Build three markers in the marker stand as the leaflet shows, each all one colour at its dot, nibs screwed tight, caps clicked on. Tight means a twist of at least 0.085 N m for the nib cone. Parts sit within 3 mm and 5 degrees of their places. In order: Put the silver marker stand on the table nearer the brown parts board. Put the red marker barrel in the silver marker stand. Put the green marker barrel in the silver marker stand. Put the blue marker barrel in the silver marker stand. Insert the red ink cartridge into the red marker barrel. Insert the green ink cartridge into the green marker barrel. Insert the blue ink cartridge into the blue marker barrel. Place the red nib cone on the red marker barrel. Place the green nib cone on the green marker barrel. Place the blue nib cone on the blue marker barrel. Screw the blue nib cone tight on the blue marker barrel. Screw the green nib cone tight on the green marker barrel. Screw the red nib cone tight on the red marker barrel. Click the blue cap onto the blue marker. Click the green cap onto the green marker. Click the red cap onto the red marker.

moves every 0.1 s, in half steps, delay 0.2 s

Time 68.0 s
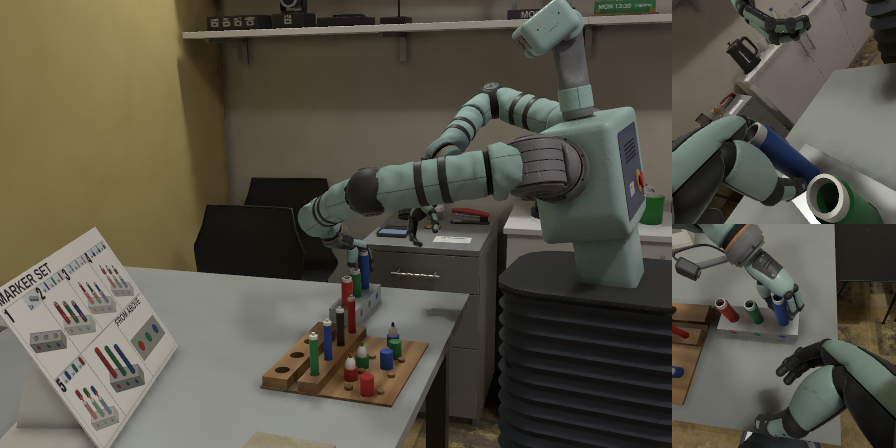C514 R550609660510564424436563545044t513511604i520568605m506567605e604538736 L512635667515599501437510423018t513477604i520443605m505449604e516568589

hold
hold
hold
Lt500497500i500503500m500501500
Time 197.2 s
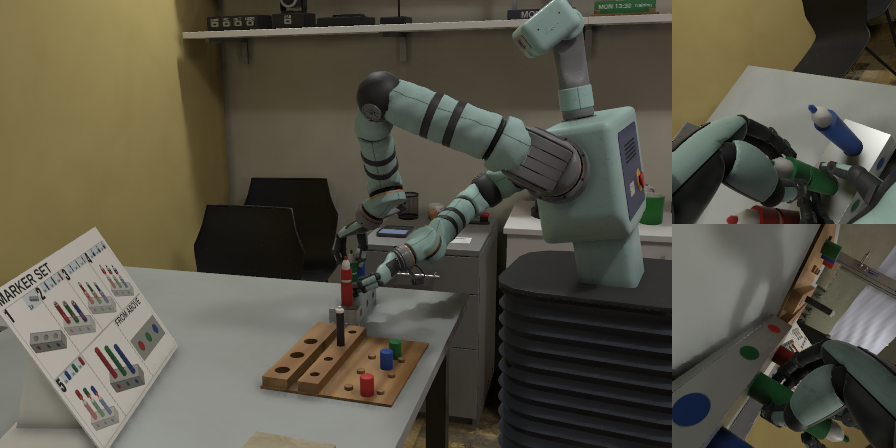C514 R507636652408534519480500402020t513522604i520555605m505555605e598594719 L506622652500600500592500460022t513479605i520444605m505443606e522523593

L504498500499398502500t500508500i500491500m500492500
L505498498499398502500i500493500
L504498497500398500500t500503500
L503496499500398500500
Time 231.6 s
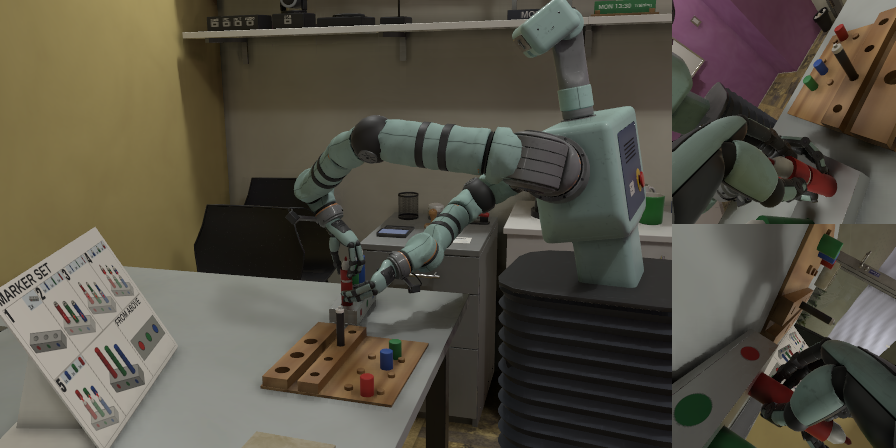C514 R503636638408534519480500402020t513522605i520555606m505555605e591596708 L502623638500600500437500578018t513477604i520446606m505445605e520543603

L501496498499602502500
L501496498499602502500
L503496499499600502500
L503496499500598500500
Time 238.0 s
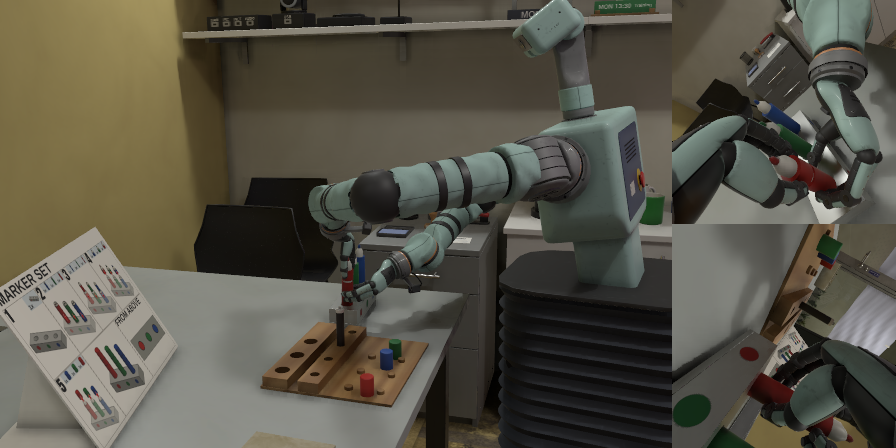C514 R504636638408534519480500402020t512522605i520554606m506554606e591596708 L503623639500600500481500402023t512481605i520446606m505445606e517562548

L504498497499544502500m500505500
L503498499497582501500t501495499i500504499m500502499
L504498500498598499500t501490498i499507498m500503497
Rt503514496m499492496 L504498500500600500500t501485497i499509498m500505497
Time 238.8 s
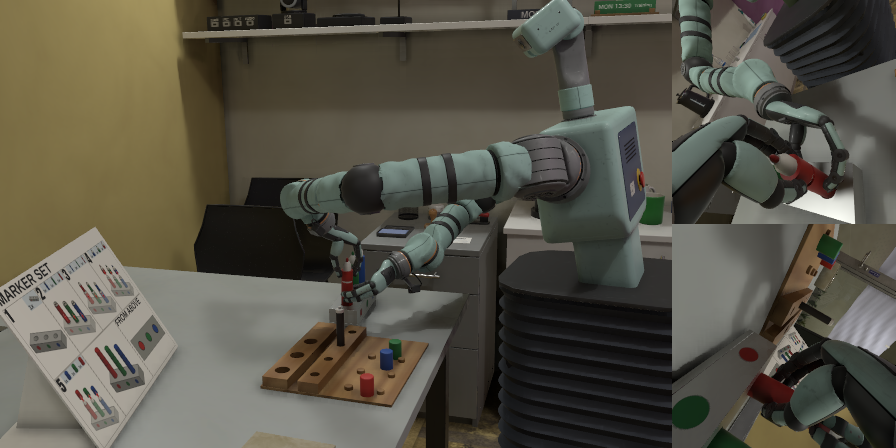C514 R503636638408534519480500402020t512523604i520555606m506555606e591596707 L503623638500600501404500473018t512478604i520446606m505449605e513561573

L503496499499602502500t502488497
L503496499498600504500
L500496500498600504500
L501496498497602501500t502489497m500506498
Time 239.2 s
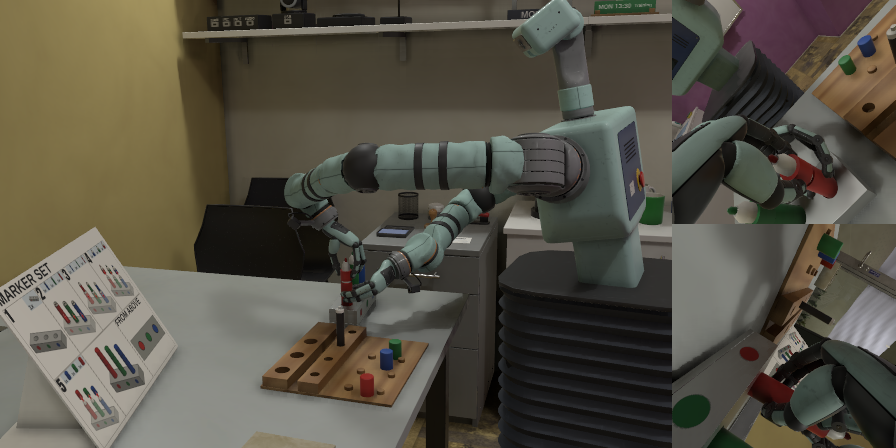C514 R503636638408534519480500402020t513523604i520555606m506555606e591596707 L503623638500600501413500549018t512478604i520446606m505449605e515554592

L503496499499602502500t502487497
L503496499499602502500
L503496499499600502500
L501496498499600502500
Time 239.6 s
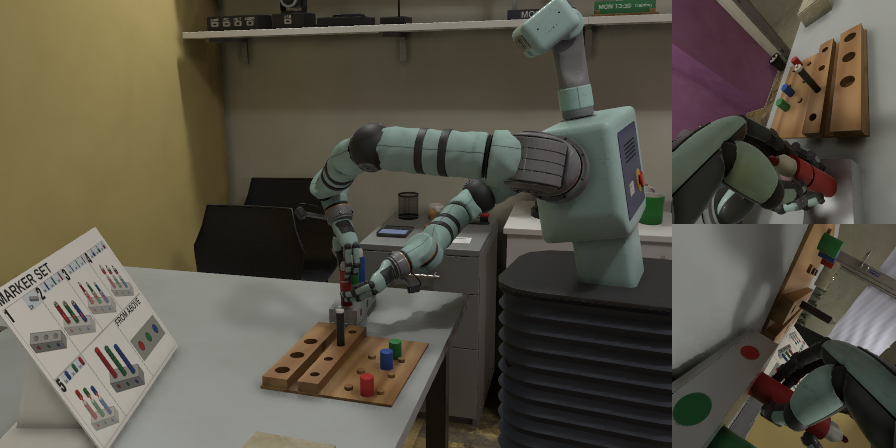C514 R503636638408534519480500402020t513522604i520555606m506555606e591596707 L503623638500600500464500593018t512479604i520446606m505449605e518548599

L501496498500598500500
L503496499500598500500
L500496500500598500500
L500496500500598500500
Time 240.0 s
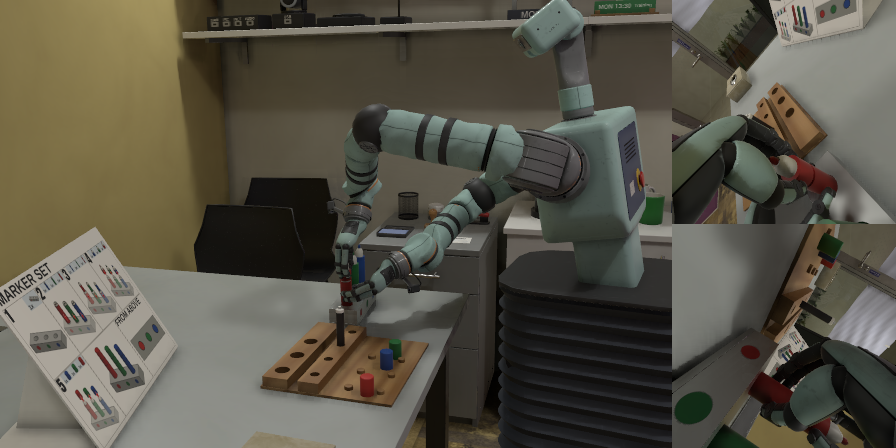C514 R503636638408534519480500402020t513522604i520555606m506555605e591596708 L503623638500600500548500588018t512479604i520447606m505450605e519537598

L501496498500598500500
L503496499500598500500e492480448
L502498501500598500500
L500498500500598500500
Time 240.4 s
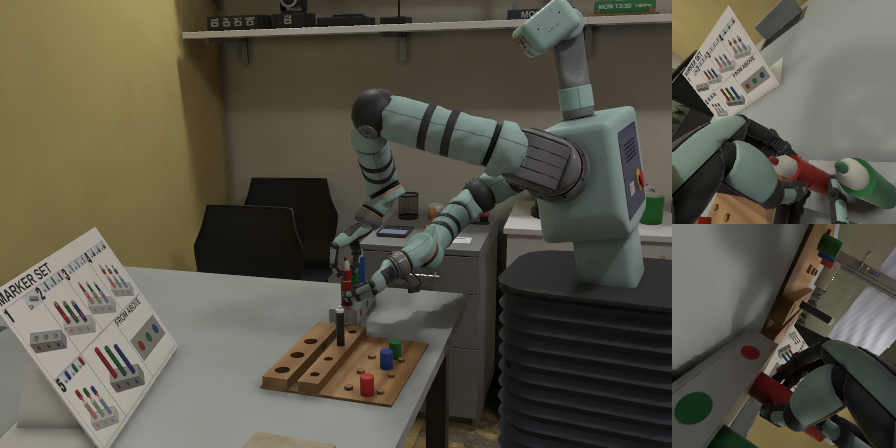C514 R503636638408534519480500402020t514522604i520554606m506554605e591596708 L502623638500600500596500528018t512479604i520447606m505450605e519530589

L501496498500600500500
L501496498503592499500
L501496498503556499500
Lt501485496m500503498
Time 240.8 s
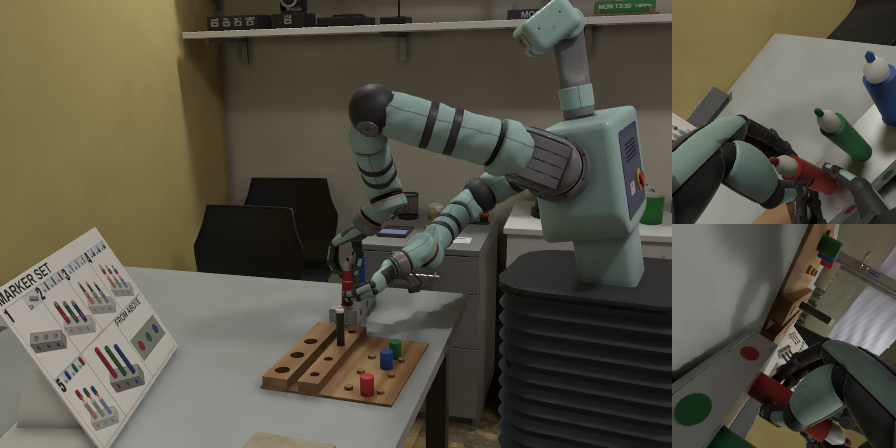C514 R504636638408534519480500402020t514521604i520554606m506554605e591596707 L503623638499600500589500455018t513479604i520447606m505451605e517528573

Lt501488497i499508497m500502499
Lt500490498i499507498m500501500
Lt500492498i499505498
Rt501515496m500494498 L501496498500500500500t500497500i499502500m500501500
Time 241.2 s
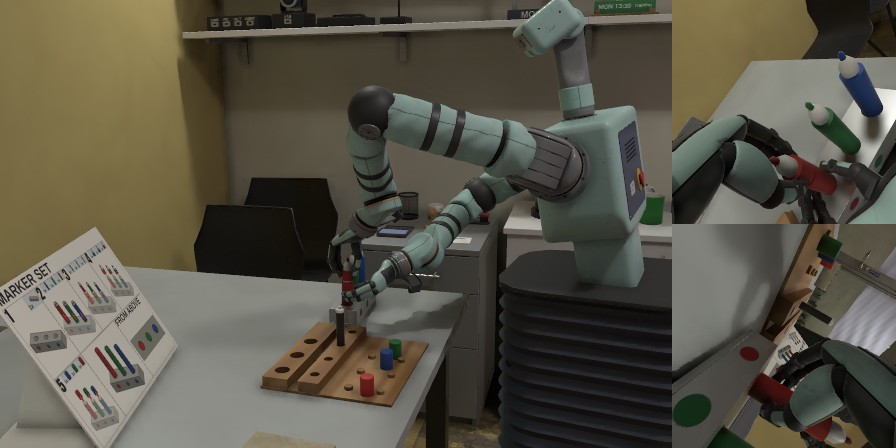C514 R504636638408534519480500402020t514521604i520554606m506554605e591596707 L502623638500600500585500448018t513479604i520447606m505450605e517528571

Lt500501500i499500500m500500499
L502494501t500501500i500499500m500499499
L502496501500492500500t500502500i500498500m500498500
L502498501500456500500t500502500i500497500m500497500
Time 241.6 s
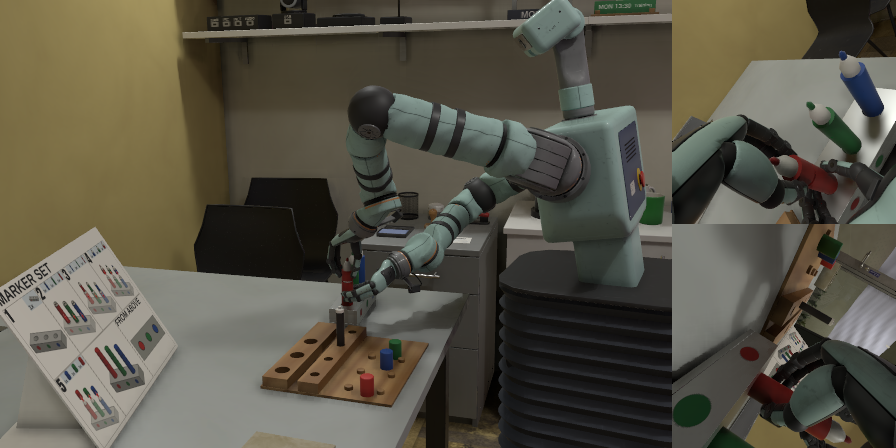C514 R504636638408534519480500402020t513522604i520554606m506554605e591596707 L502623638500600500585500448021t512481605i520445606m505449605e517528571

L504498502500418500500t500505500i500493500m500492501
L504498502500402500500t500509499i500491499m500488500
L504498500499400502500
L504496500497398501500t500503500
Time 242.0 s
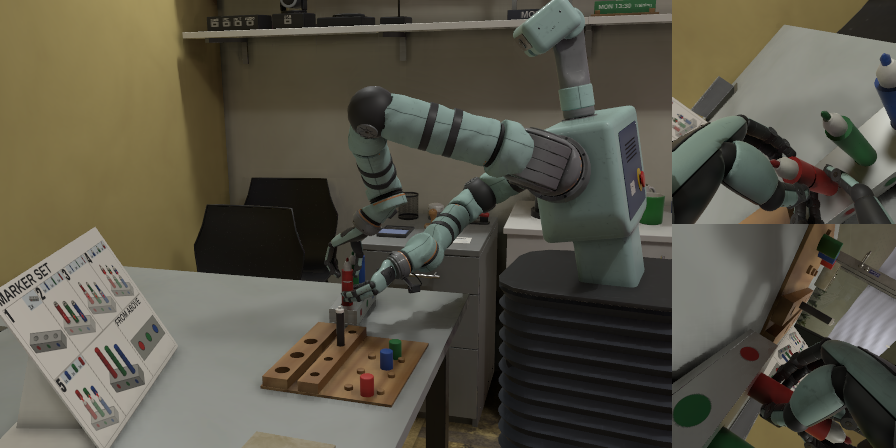C514 R504636638408534519480500402020t513522604i520554606m506554605e591596707 L502623638500600501600500497032t512486605i520439606m505442605e517530582

L504496500498398499500t500498500m500497500
L506496501500398500500
L504498500499398502500
L504498500499400502500t500498500
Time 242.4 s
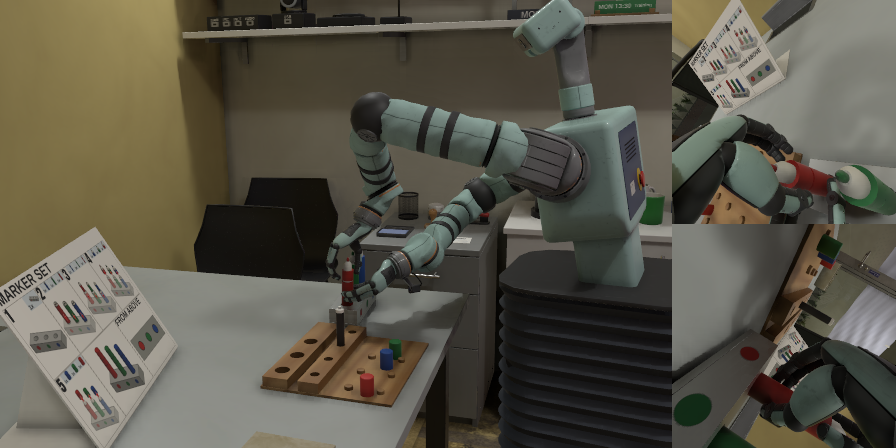C514 R504636638408534519480500402020t513522604i520554606m506554605e591596707 L502623638500600501572499569040t512488604i520435605m505436605e519534595

L504496502500400500500
L502496501500400500500
L503498499500402500500
L503498499500402500500
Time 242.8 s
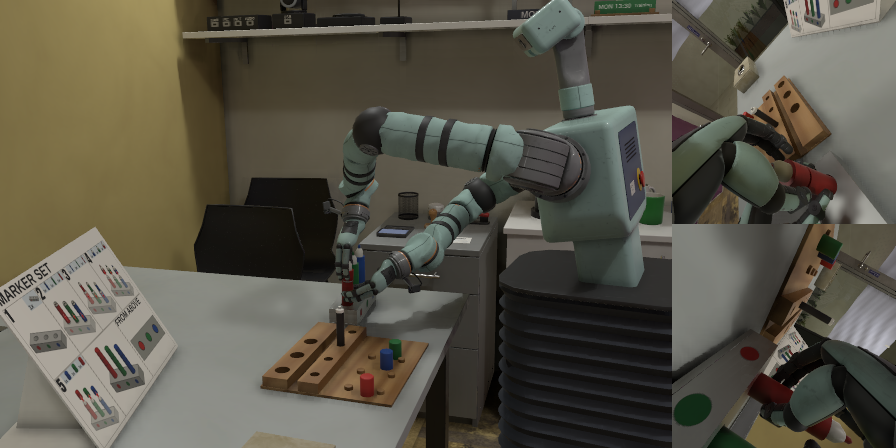C514 R504636638408534519480500402020t513522604i520554606m506554605e591596707 L503623638500600500502500600038t512486604i520435605m505435605e519542601

L503498499500400500500
L504498497500400500500
L504498497502402501500
L503498499502404501500
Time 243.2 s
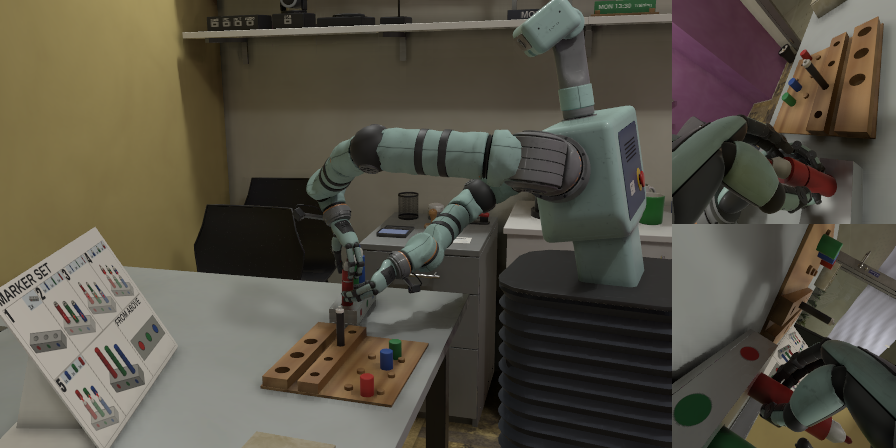C514 R504636638408534519480500402020t513522604i520554606m506554605e591596707 L503623638500600499431500572038t512486604i520435605m505435605e517551598

L503496499500404500500
L504496497502402501500
L504498497502400501500
L503498499503400499500
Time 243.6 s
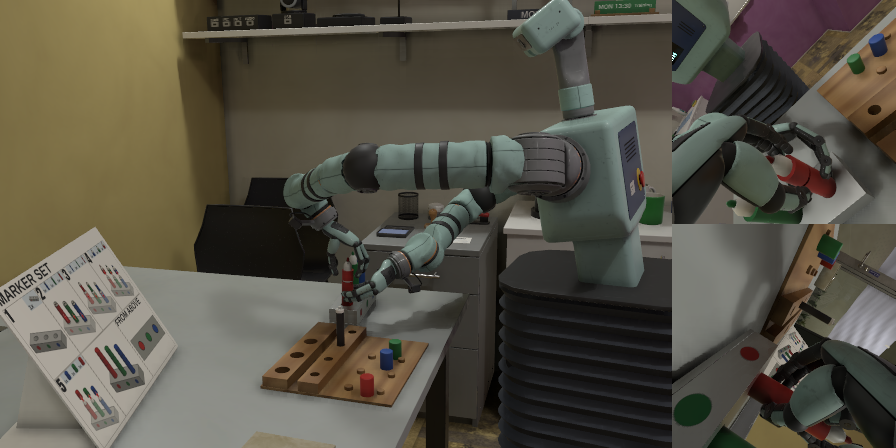C514 R504636638408534519480500402020t513522604i520554606m506554605e591596707 L503623638499600499400499505038t512486604i520435605m505435605e514558582

L503498499504400502500
L503496499504400502500e509526405
L504496502504400502500
L504496502502400501500
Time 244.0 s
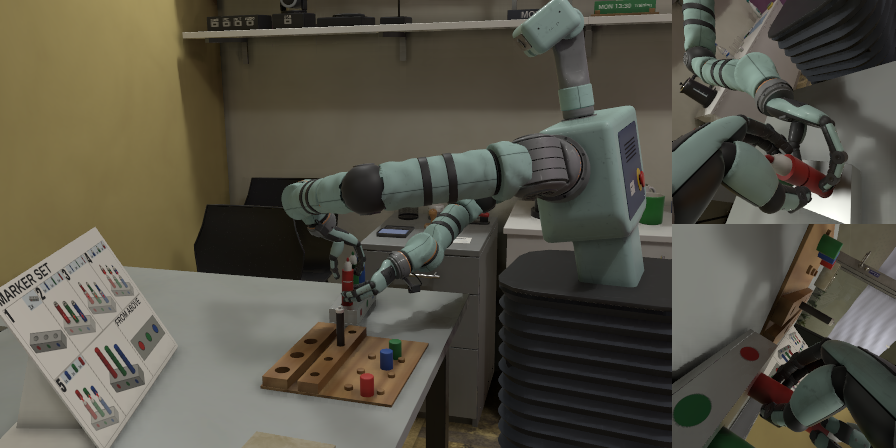C514 R504636638408534519480500402020t513522604i520554606m506554605e591596708 L503623638500600499426499433038t512486604i520435605m505435605e514563561

L505494503504406502500
L505494503505444503500
L505494503504484500500
hold
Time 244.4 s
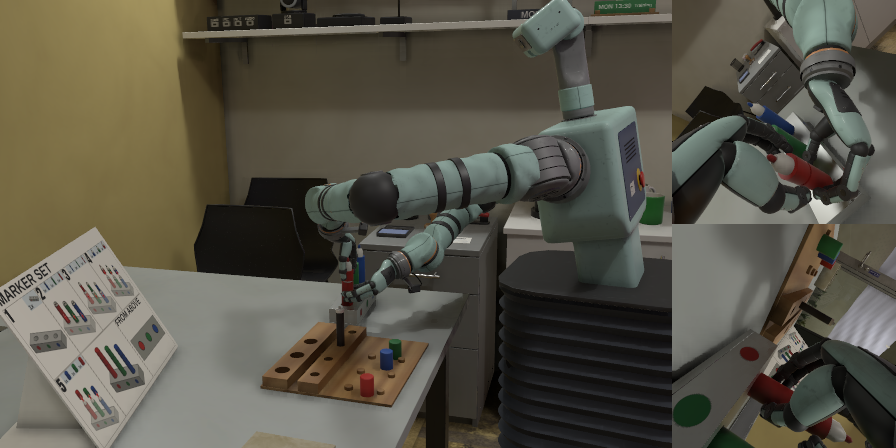C514 R504636638408534519480500402020t513522604i520554606m506554605e591596708 L503623638500600499480499402038t512486604i520435605m505435605e517562548

hold
Lt500498500i500502500m500502500
Lt500495500i500504500m500505500
hold
Lt500496500i500504500m500505500
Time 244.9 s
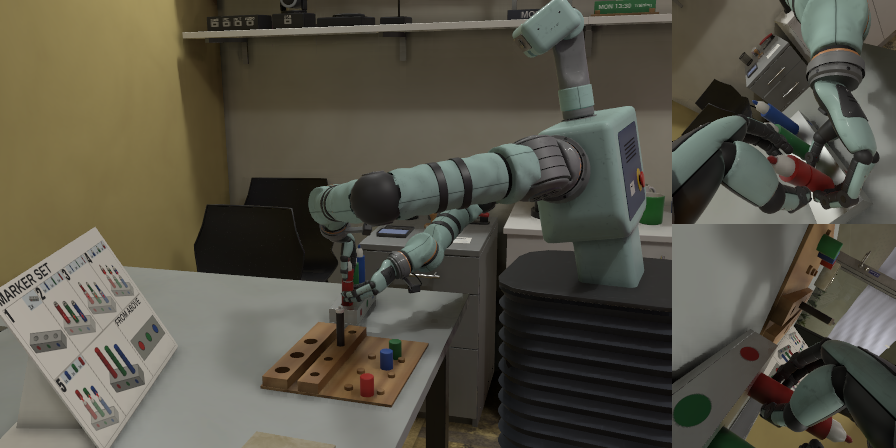C514 R504636638408534519480500402020t513522604i520554606m506554605e591596708 L503623638500600500481500402036t512485604i520436605m505436605e517562548

Lt500496500i500504500m500504500
Li500504500m500504500
Lt500497500i500504500m500504500
Lt500496500i500504500m500505500
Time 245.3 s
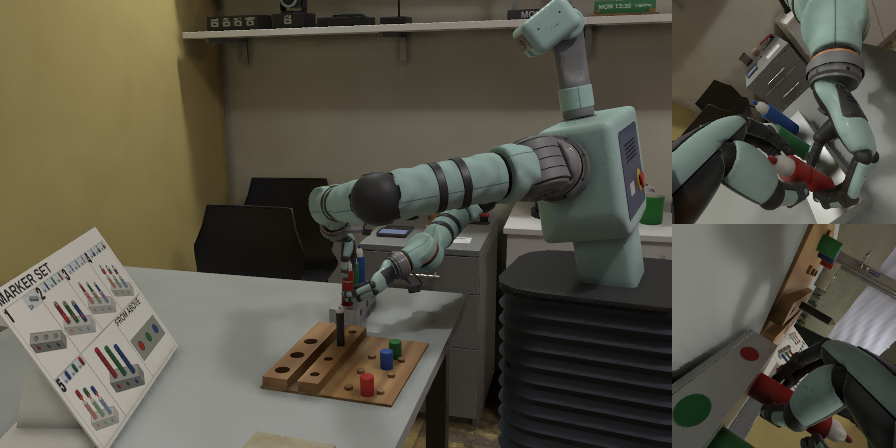C514 R504636638408534519480500402020t513522604i520554606m506554605e591596708 L503623638500600500480500402027t513481604i520440605m505442605e517562548

Lt500496500i500504500
Lt500501500i500504500m501500500
Lt500495499i500501500m500502499
Lt501489497i499503499m500504498
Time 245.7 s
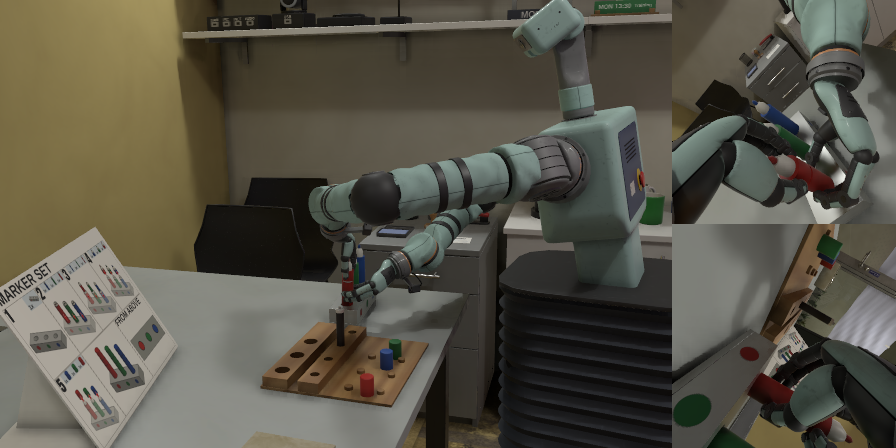C514 R504636638408534519480500402020t513522604i520554606m506554605e591596708 L503623638500600500480500402021t513479605i520445605m505445605e517562548

L502498501499506502500t501484495i499505498m500507497
L503498499499542502500t501485496i499506498
L503498499497580501500i499507498m500508497
L502498501498598499500
L502498501500602500500
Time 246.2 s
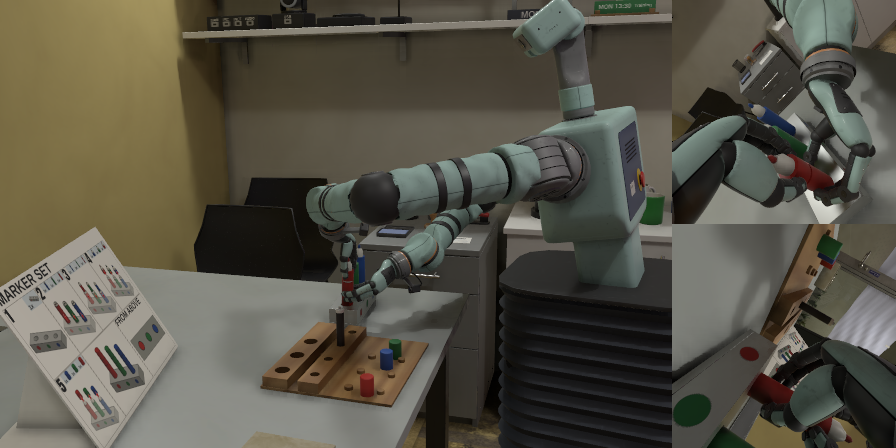C514 R504636638408534519480500402020t513522604i520554606m506554605e591596708 L503623638499600500459499409019t513476604i520444605m506446605e515563553

L504498502500602500500
L502498501497602501500
L502498501497602501500
L502498501499600502500
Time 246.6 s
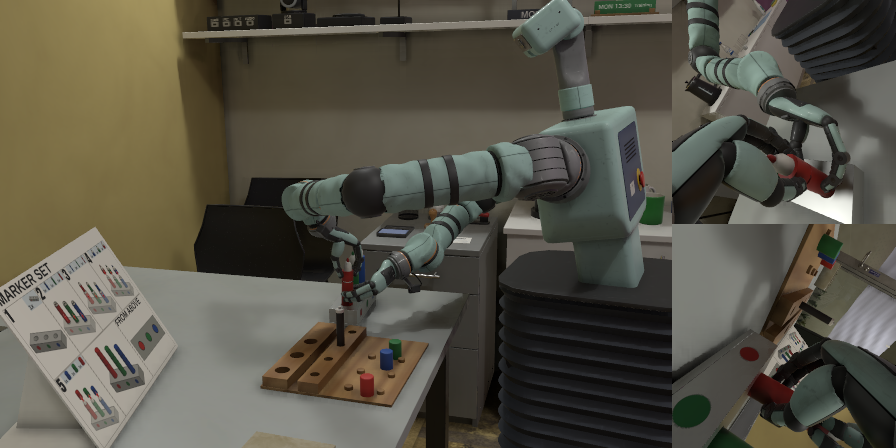C514 R504636638408534519480500402020t513522604i520554606m506554605e591596708 L503623638500600501407500464018t513476604i520444605m506446605e513561573

L503496499499600502500
L503496499498602504500
L501498498498602504500
L501498498496602503500
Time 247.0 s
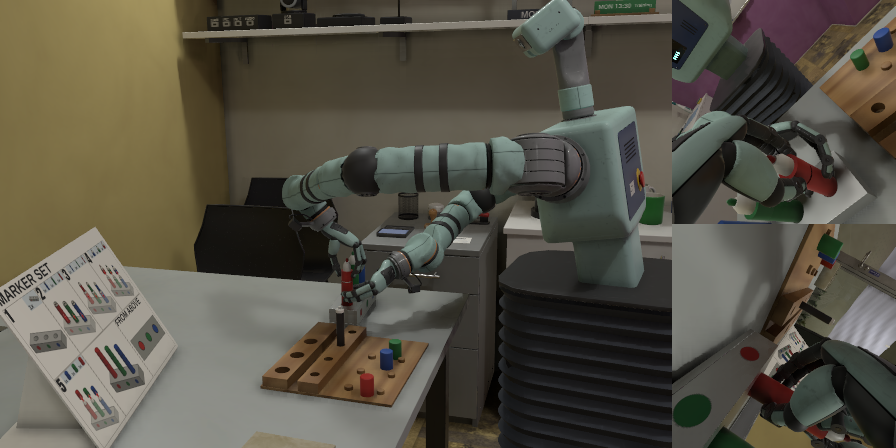C514 R503636638408534519480500402020t513522604i520554606m506554605e591596707 L503623638501600501408500540018t513476604i520444605m506446605e515554592

L501496498498602504500
L501496498499600502500
L502498496499600502500
L502498496499600502500
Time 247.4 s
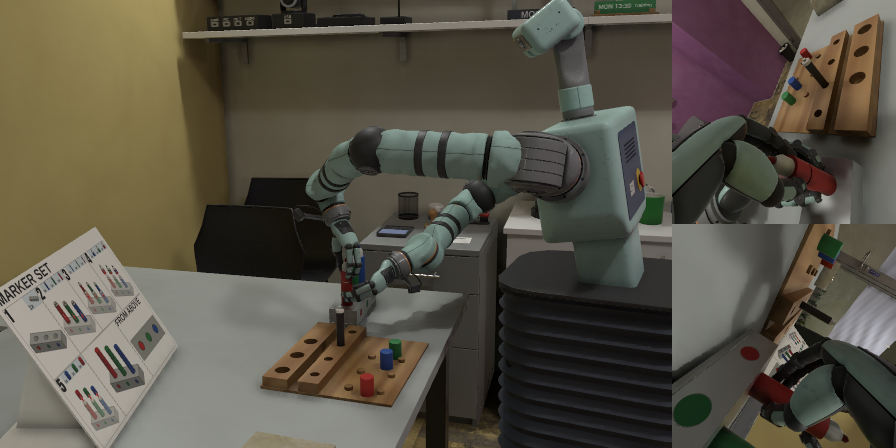C514 R503636638408534519480500402020t513522604i520554606m506555606e591596707 L503623638500600501455499589018t513477604i520445605m506446605e518548599

L501496498499600502500
Rm499492497 L500496500499598502500
L500498500500596500500
L501498498500598500500
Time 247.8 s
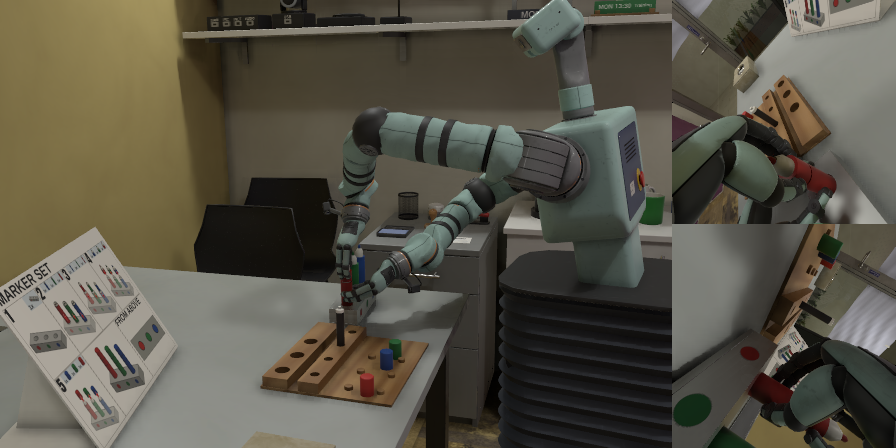C514 R503636638408534519480500402020t513522604i520554606m506555606e591596707 L503623638500600500540500592018t513477604i520445605m506446605e520537599

L501496498500600500500e491480454
L501496498500600500500
L500498500500598500500
L500498500500598500500
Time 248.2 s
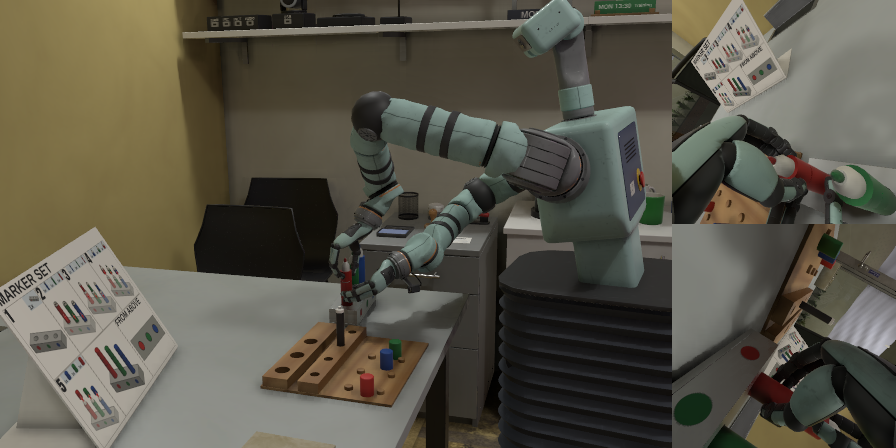C514 R503636638408534519480500402020t513522604i520554606m505555606e590596708 L502623638500600500593500537018t513477604i520445605m506447605e518531589

L500496500500598500500
L501496498503592499500
L499498497503556499500
L498498499503518499500
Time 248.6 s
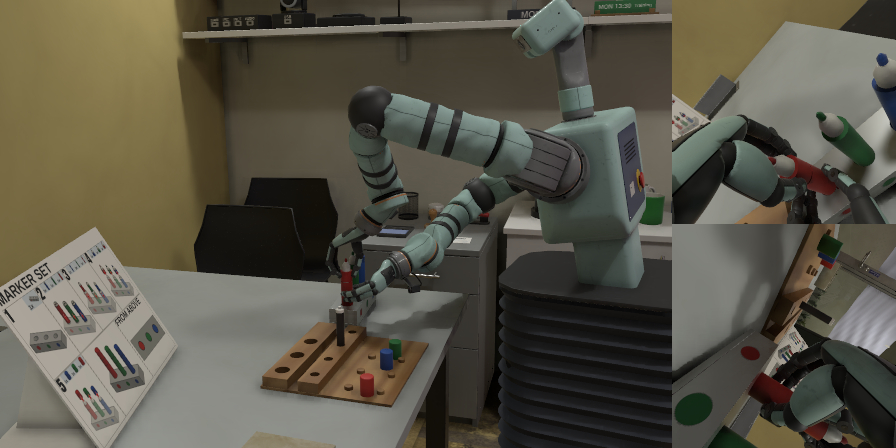C514 R504636638408534519480500402020t513522604i520554606m505554606e591596708 L503623638500600499593500463018t513477604i520445605m506447605e517529573

hold
L502496501t501485496m499506498
Lt501489497i499505499m500504499
Lt500496499i500502499m500502499
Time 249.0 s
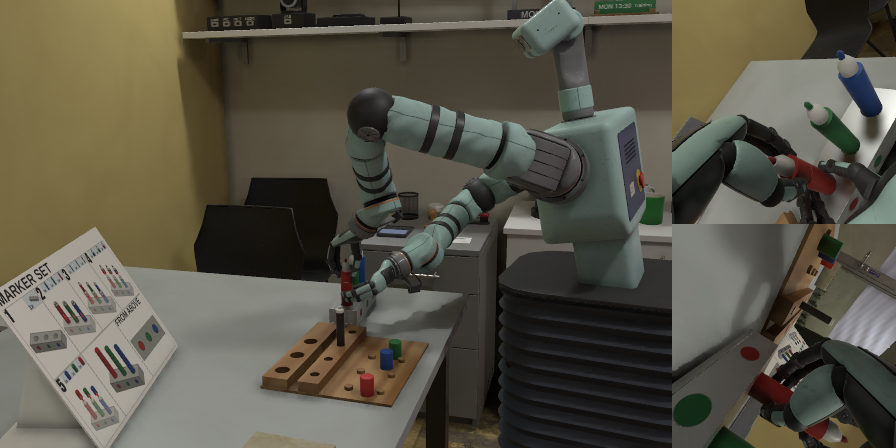C514 R503636638408534519480500402020t513522604i520554606m505554606e590596708 L502624638500600500585500448018t513477604i520445605m506447605e517529570

Lt500501500i500499500m501500500
L502494501t500501500i500499500m500499500
L502494501499492502500t500501500i500498500m500498500
L502498501499456502500t500502500i500497500m500497500
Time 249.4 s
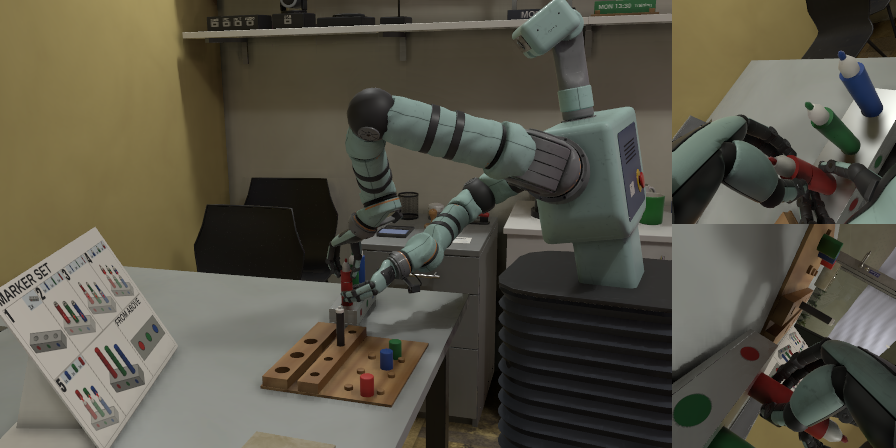C514 R503636638408534519480500402020t513522604i520554606m505554606e590596708 L502623638500600500585500448021t513479605i520444605m506446605e517529570

L503500499500420500500t500505500i500494500m500493500e503500570
L504498500500402500500t499507499i500493500m500491500
L505496503500398500500t499507499
L505498503498398499500
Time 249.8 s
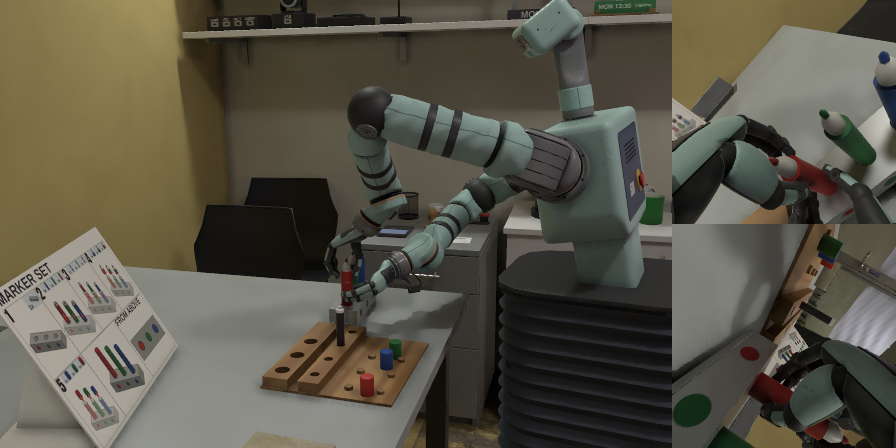C514 R504636638408534519480500402020t513522604i520554606m505554606e591596708 L502623638500600501600500497032t513484605i520439605m506440605e518529582

L503498499497398501500t500501500m500498500
L503498499499398502500t500499500
L504496500500398500500
L506496501500400500500
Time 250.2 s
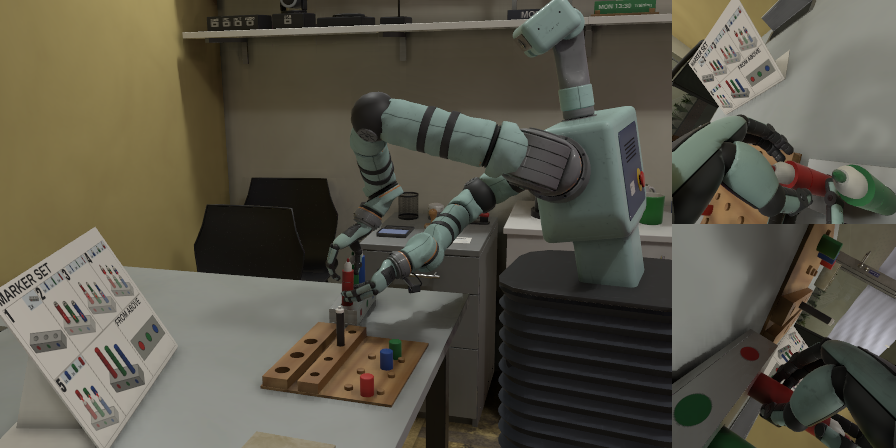C514 R504636638408534519480500402020t513522604i520554606m505554606e591596708 L502624638500600500573500569039t512488604i520436605m506436605e519534595

L504498500500400500500
L503498499500400500500
L503498499500400500500
L503498499500402500500
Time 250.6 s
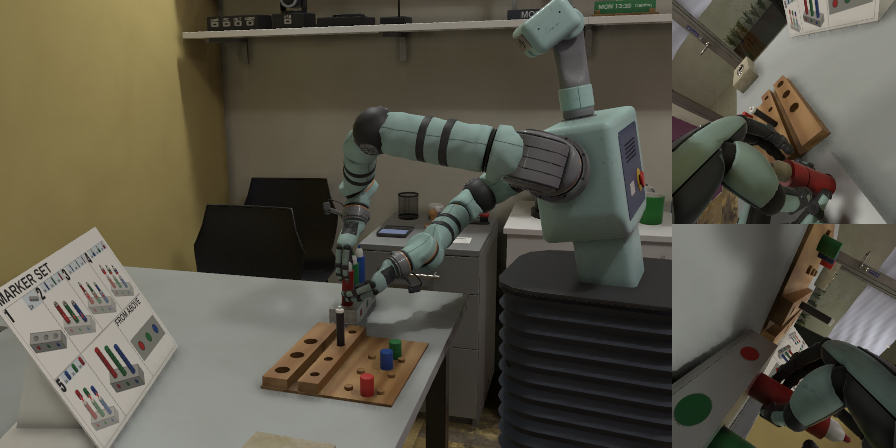C514 R504636638408534519480500402020t513522604i520554606m505554606e591596708 L503623638500600500502500600038t513487604i520436605m506435605e519542601

L503496499500402500500e490548485
L503496499500400500500
L503498499500400500500
L503498499502402501500
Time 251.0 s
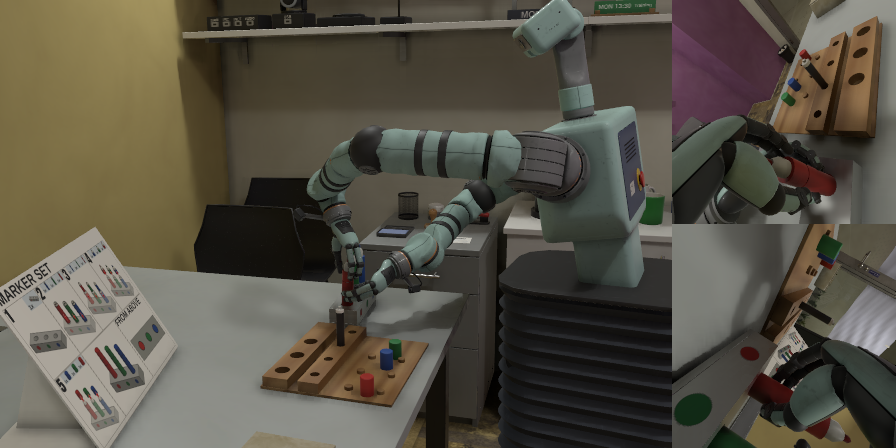C514 R504636638408534519480500402020t513522604i520554606m505554606e591596708 L503623638500600500431500573038t513487604i520436605m506435605e517551597

L504498497502404501500
L502498496502404501500
L503498499502402501500
L503498499503400499500
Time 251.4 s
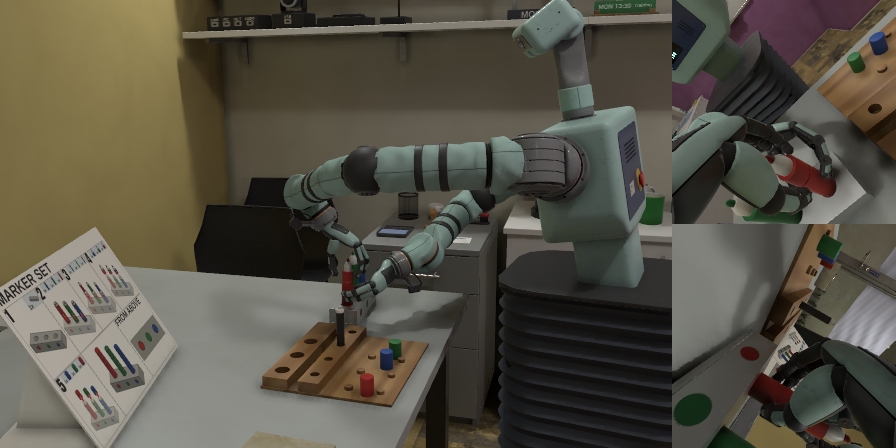C514 R504636638408534519480500402020t513522604i520554606m505554606e591596708 L503624638499600499400499505038t513487604i520436605m506435605e514559582

L503496499503400499500
L503496499502400501500
L504496502503398504500
L505496503504400502500
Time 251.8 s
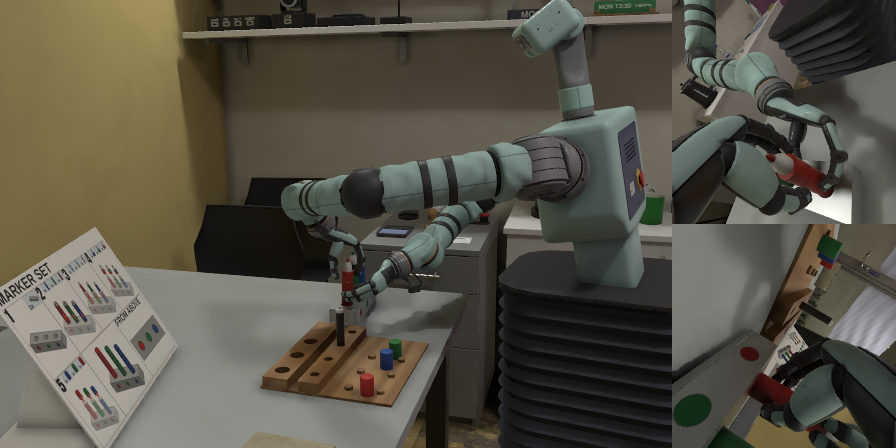C514 R504636638408534519480500402020t513522604i520554606m505554606e591596708 L503624638500600498419499441038t513487604i520436605m506435605e513563566

L505496503504408502500
L505494503504444502500
L505494503504482500500
hold
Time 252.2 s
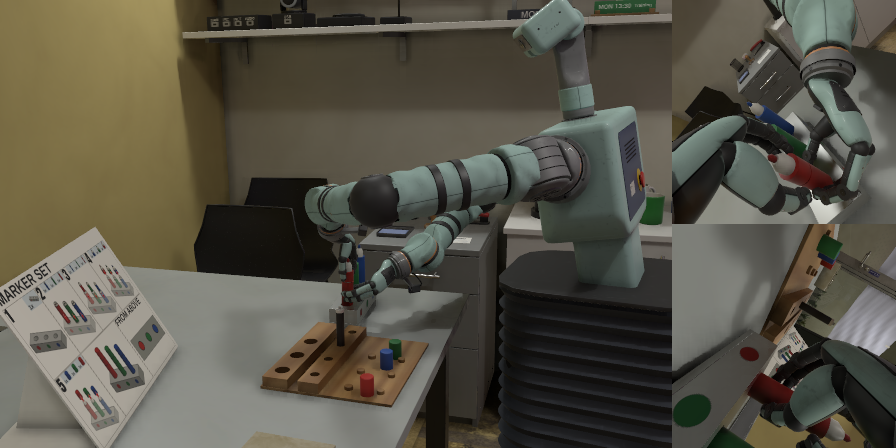C514 R504636638408534519480500402020t513522604i520554606m505554606e591596708 L503623638500600499480499402038t513487604i520436605m506435605e517563549

hold
Rt500514496 Lt500497500i500502500m500502500
Lt500495500i500504500m500505500
hold
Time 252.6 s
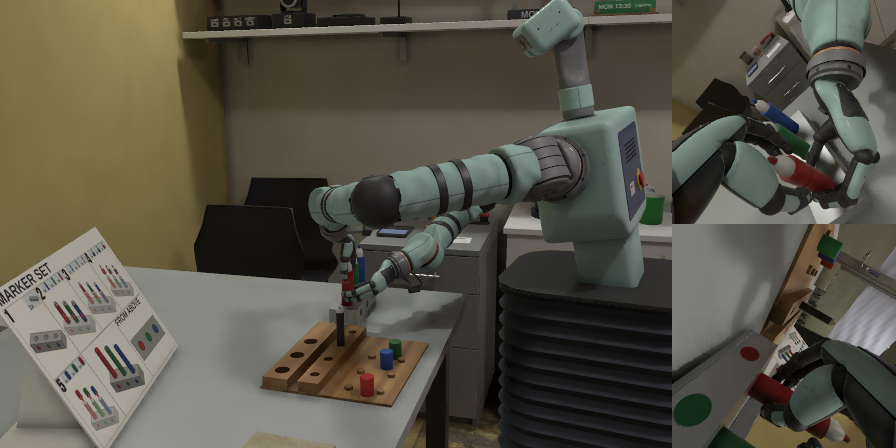C514 R504636638408534519480500402020t513522604i520554606m505554606e591596708 L503623638500600500481500402038t513486604i520436605m506436605e517564548

Lt500496500i500504500m500505500
Lt500497500i500504500m500505500
Li500504500m500505500
Lt500497500i500504500m500505500
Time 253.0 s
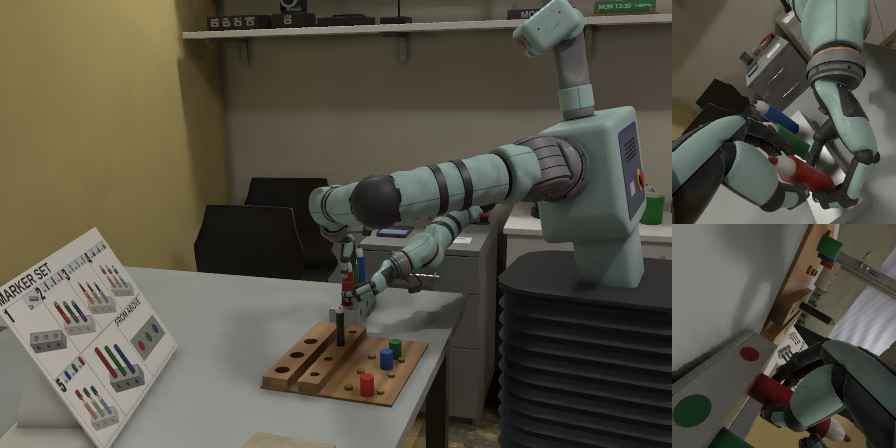C514 R504636638408534519480500402020t513521604i520554606m505554605e591596708 L503623638500600500481500402027t513482604i520441605m506442605e517564548

Li500504500m500505500
Lt500497500i500504500m500505500
Lt500502500i500504500m500499500
Lt500497500i499500500m500501499
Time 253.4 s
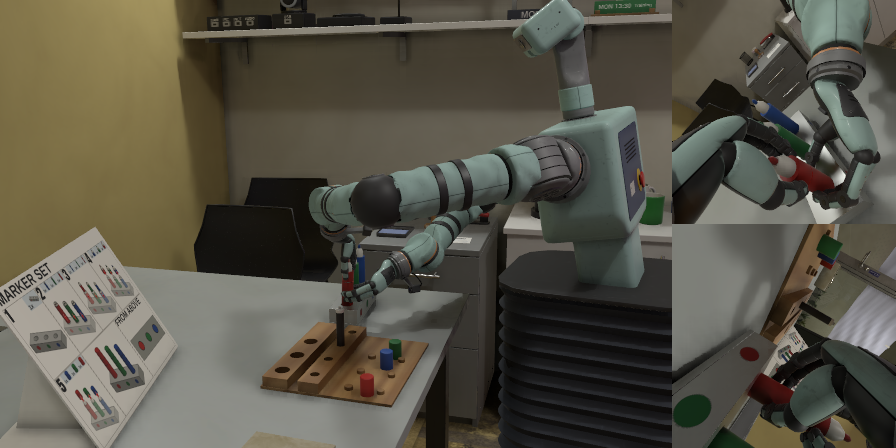C514 R504636638408534519480500402020t513522604i520554606m505554605e591596708 L503623639500600500481500402021t513480604i520446605m506447606e517564548

Lt501491498i499502499m500504498
Lt501486497i499504498m499506497
Lt501490498i499504499m499505498
L504496502499508502500i499505499m500506498
L503498499499544502500t501491498
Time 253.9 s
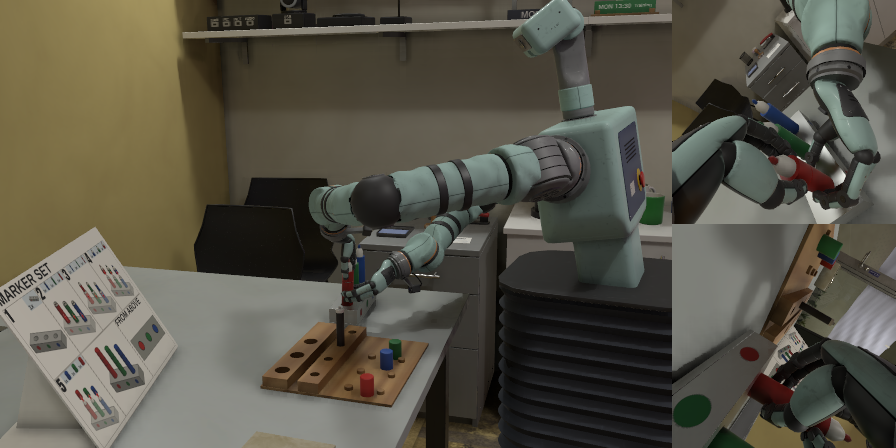C514 R504636638408534519480500402020t513521604i520554606m505554605e591596708 L503623639500600500481500402019t513478604i520445605m505447605e517564548

L503498499499580502500
L502498501500596500500t500489497i500506498
L502498501498602499500t500488497i500507498m499506498
L503498499497602501500t500487497i499507498m499507498
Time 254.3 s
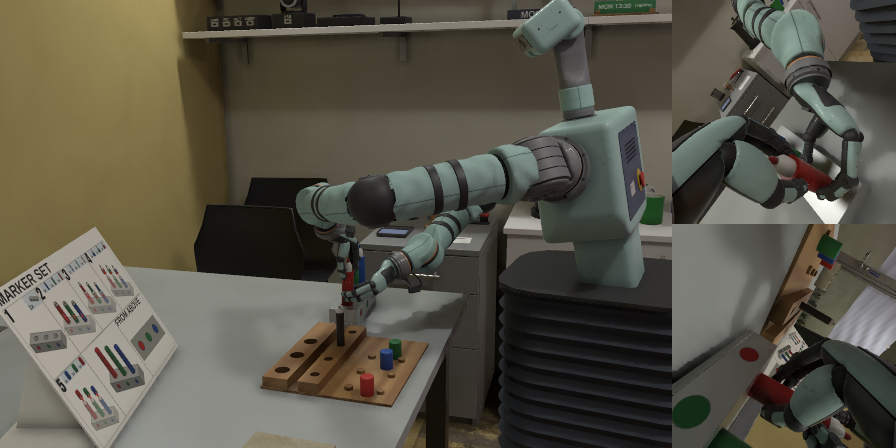C514 R504636638408534519480500402020t512522604i520554606m505554606e591596708 L503624638500600500435500424019t514478604i520445605m506447605e515565558

L503498499499602502500
Rt502514497 L502498501499602502500
L502498501499600502500
L501498498498600504500
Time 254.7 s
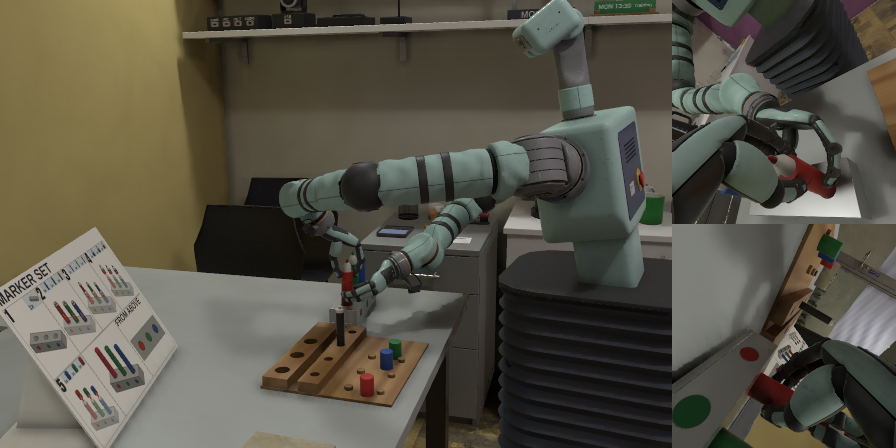C514 R503636638408534519480500402020t512522604i520554606m505554606e591596707 L503624638500600501400500493018t513478604i520445605m505447605e513560578

L501498498496602503500
L501498498496602503500
L501498498498602504500
L501496498498602504500
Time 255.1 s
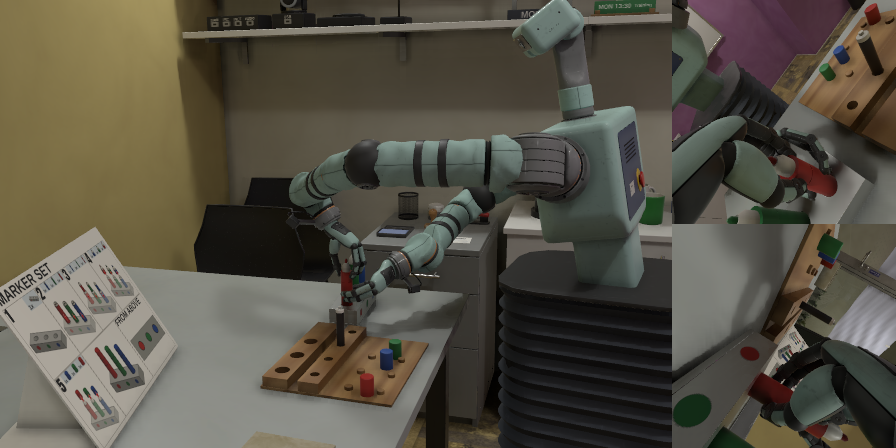C514 R503636638408534519480500402020t513522605i520554606m505554606e591596707 L503624638501600501424500565019t513478604i520445605m505447605e517553595

L501496498499602502500
L501498498499600502500
L501498498499600502500
L501496498500600500500
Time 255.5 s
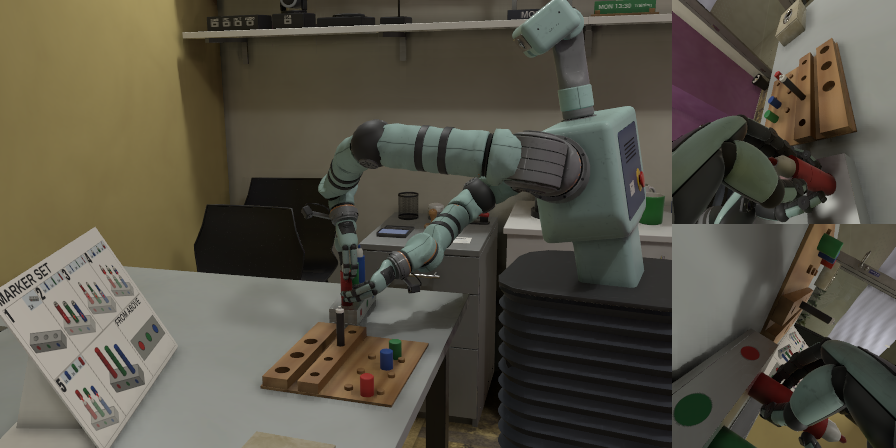C514 R503636638408534519480500402020t513522605i520554606m505554606e591596707 L503624638500600500492500600019t513478604i520446605m505448605e519544601

L501496498500596500500
L501498498500596500500t500486496
L500498500500598500500
L500496500500600500500
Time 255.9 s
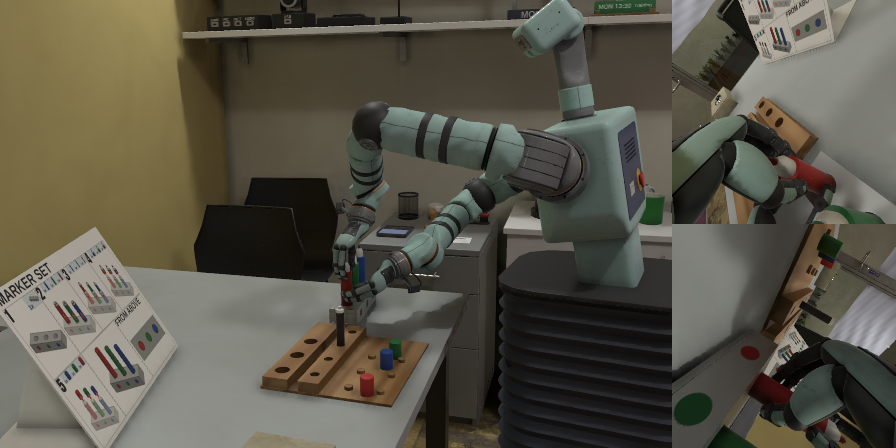C514 R503636638408534519480500402020t513522605i520554606m505554606e591596708 L503624638500600500564500577018t513478604i519446605m505448605e519535597

L503496499500592500500e492482452
L503498499500556500500
Lt496486496m500504498
hold
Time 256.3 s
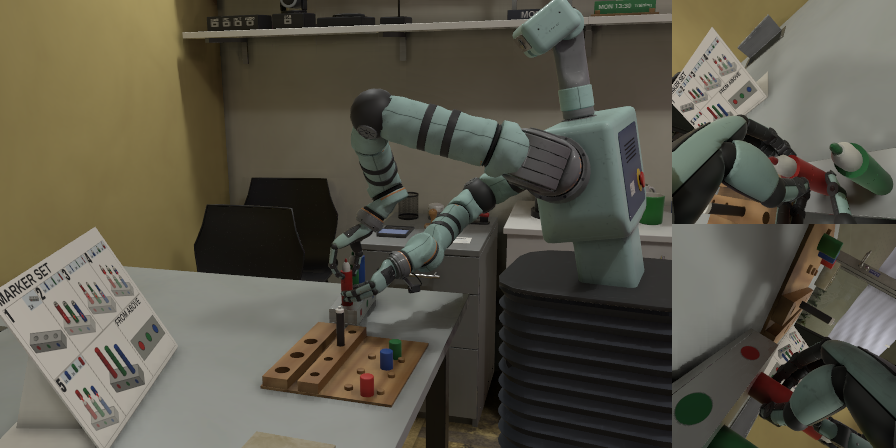C514 R504636638408534519480500402020t514521605i520554606m505554606e591596708 L503624638500600499597500524018t516478604i519445605m505449605e518531589

Lt494487496
Rt500517495i499489496m499492496 L503496499500506500500t494484495i500509498m500505498
Rt500520494i499488496m499491496 L501496498500544500500t494482494i499510497m500506497
Rm499490496 L500498500502582501500
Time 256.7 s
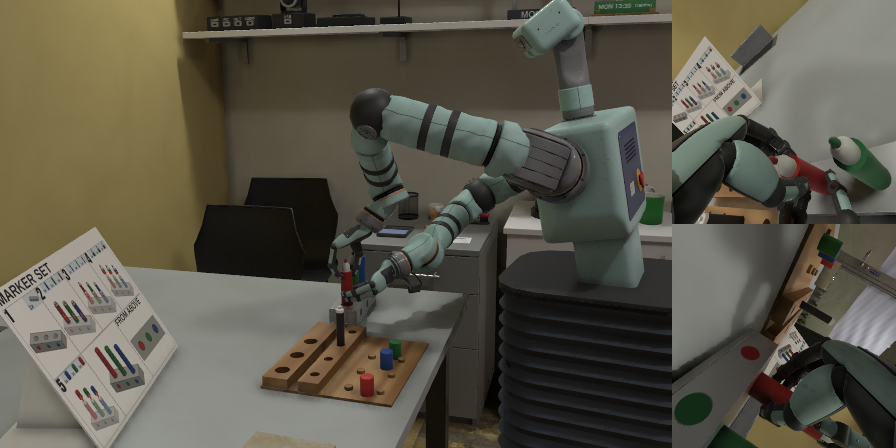C514 R504636638408534519480500402020t514522605i520554606m505554606e591596708 L503624638500600500598500522018t516478604i520445605m505449605e518530588

L500498500502598501500t494482494
L503496499500596500500
L503496499500560500500
Rm500493497 Lt500484495i499513496m500505498
